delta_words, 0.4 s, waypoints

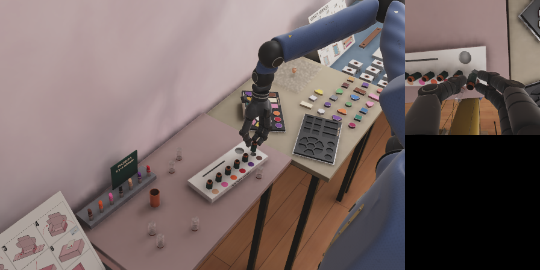R 242 1121 1246, -2 99 -17, 80 12 59, 19, tips 0 -24 178, 15 19 178, -15 17 178. Camera 1211, 3 66 75, 100 -4 0

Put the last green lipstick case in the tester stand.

R right 3 down 9 away 1 tipnear 6 ccw 2 tipright 1 close 15t500502500i500500500m500496499
